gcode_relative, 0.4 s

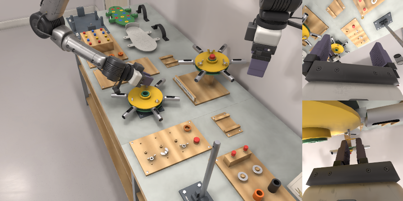R 169 -109 86, 29 75 -59, -94 35 -1, 18. L 579 -120 375, 0 0 -100, 36 -93 0, 94. Base. Camera 755 -727 756, -49 54 -68, 74 68 0

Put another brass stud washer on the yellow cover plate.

T1 G91 G1 X1.6 Y-0.5 Z-7.3 A0.0 B0.0 C0.0 S17.2
